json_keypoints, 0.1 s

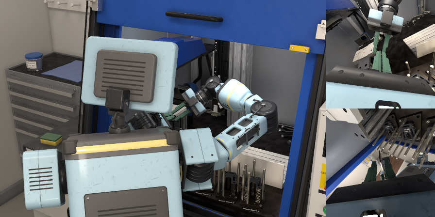R 505 -248 251, -2 84 -55, -60 -45 -66, 22. L 455 -220 273, 74 -62 -25, -59 -45 -67, 2. Base. Camera -1259 38 1083, 91 -12 -41, -14 -99 -2
{"right": {"points": [507.5, -348.5, 316.7, 517.8, -238.7, 264.9, 492.6, -257.7, 236.8]}, "left": {"points": [366.0, -145.3, 302.0, 448.8, -224.8, 265.1, 462.0, -214.7, 279.9]}, "base": [0.0, 0.0, 0.000]}

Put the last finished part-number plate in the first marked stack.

{"right": {"points": [507.6, -365.1, 334.7, 521.5, -252.6, 286.9, 489.1, -277.1, 250.8]}, "left": {"points": [365.9, -143.8, 301.4, 449.1, -222.7, 264.6, 461.1, -214.0, 278.5]}, "base": [0.1, 0.0, 0.000]}
